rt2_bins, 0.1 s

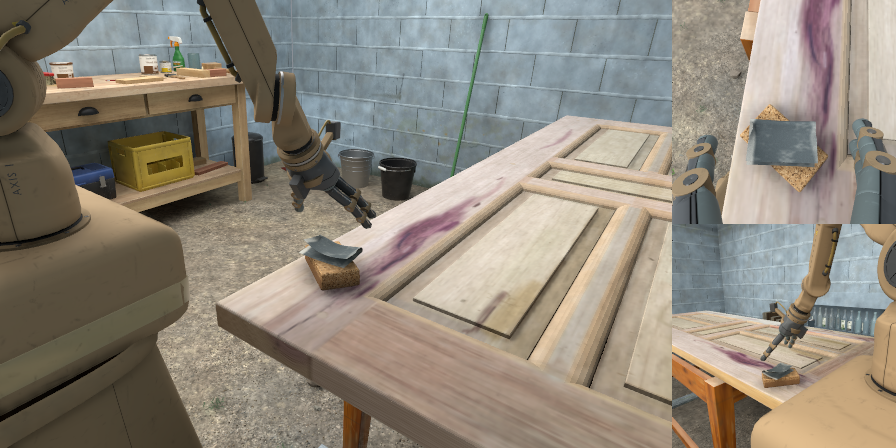R 433 -123 906, 56 4 -83, 15 -99 6, 106, tips 0 -64 122, 10 63 123, -10 62 123. Camera -91 -536 1173, 73 56 -40, 62 -79 1

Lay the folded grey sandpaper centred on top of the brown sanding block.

0 125 128 134 128 128 128 0 128 128 128 128 128 128 128 128 128
